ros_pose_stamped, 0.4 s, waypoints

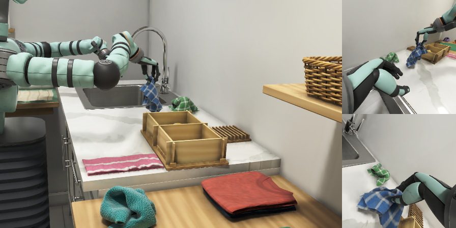R 603 -32 166, 19 3 -98, 97 13 20, 1, tips 12 29 106, 18 42 105, 4 43 106. L 493 208 152, -24 -67 -71, -94 34 0, 30, tips 13 -18 105, 18 -61 105, 3 -61 105. Base. Camera 167 -1450 443, 33 90 -27, 94 -34 3
right_pose: {position: {x: 0.6035, y: -0.0323, z: 0.1661}, orientation: {x: 0.655, y: 0.749, z: 0.075, w: 0.064}}
right_gripper: {position: 0.0009}
right_thumb: {thumb_x: 0.0123, thumb_y: 0.0290, thumb_z: 0.1056}
right_index: {index_x: 0.0178, index_y: 0.0422, index_z: 0.1055}
right_middle: {middle_x: 0.0037, middle_y: 0.0428, middle_z: 0.1057}
left_pose: {position: {x: 0.4935, y: 0.2081, z: 0.1518}, orientation: {x: 0.529, y: -0.757, z: 0.221, w: 0.314}}
left_gripper: {position: 0.0300}
left_thumb: {thumb_x: 0.0129, thumb_y: -0.0180, thumb_z: 0.1046}
left_index: {index_x: 0.0176, index_y: -0.0606, index_z: 0.1052}
left_middle: {middle_x: 0.0034, middle_y: -0.0606, middle_z: 0.1048}
base: {forward: 0.0000, left: 0.0000, turn_left: 0.000}

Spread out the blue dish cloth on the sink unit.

right_pose: {position: {x: 0.5651, y: -0.0219, z: 0.1698}, orientation: {x: 0.642, y: 0.761, z: 0.069, w: 0.055}}
right_gripper: {position: 0.0000}
right_thumb: {thumb_x: 0.0134, thumb_y: 0.0438, thumb_z: 0.1008}
right_index: {index_x: 0.0167, index_y: 0.0320, index_z: 0.1012}
right_middle: {middle_x: 0.0032, middle_y: 0.0388, middle_z: 0.1034}
left_pose: {position: {x: 0.4934, y: 0.2076, z: 0.1513}, orientation: {x: 0.528, y: -0.758, z: 0.220, w: 0.312}}
left_thumb: {thumb_x: 0.0128, thumb_y: -0.0180, thumb_z: 0.1044}
left_index: {index_x: 0.0176, index_y: -0.0603, index_z: 0.1052}
left_middle: {middle_x: 0.0033, middle_y: -0.0607, middle_z: 0.1047}
base: {forward: 0.0001, left: 0.0001, turn_left: 0.000}
